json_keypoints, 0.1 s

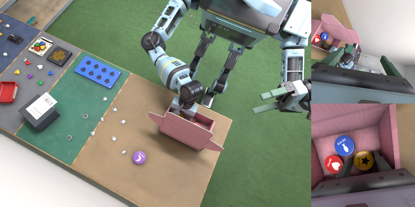R 623 -40 24, 30 1 -95, 3 -100 0, 65. L 576 184 359, 62 -75 -25, 11 -23 97, 110. Base. Camera 994 -30 1003, -37 -13 -92, -44 89 5
{"right": {"points": [587.3, -40.9, 138.2, 622.0, 2.6, 23.7, 624.7, -82.3, 23.7]}, "left": {"points": [502.4, 273.3, 389.8, 583.9, 168.7, 422.2, 569.1, 199.0, 296.7]}, "base": [0.0, 0.0, 0.000]}

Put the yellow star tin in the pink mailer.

{"right": {"points": [587.8, -41.4, 137.4, 622.4, 5.7, 22.9, 625.4, -86.2, 22.9]}, "left": {"points": [502.3, 273.4, 389.5, 583.7, 168.8, 422.1, 569.0, 199.1, 296.5]}, "base": [0.2, -0.1, 0.000]}
